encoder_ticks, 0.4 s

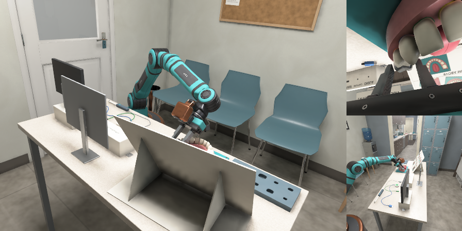R joints 39 39 62 -51 71 89, 743 -755 61, -30 -70 -65, 92 -40 0, 44. Base. Camera 1055 -1550 569, -36 83 -42, 90 42 7
2487,2491,2757,1467,2855,3064,44,0,0,2048

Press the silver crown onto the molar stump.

2481,2457,2738,1479,2894,3026,57,0,0,2048
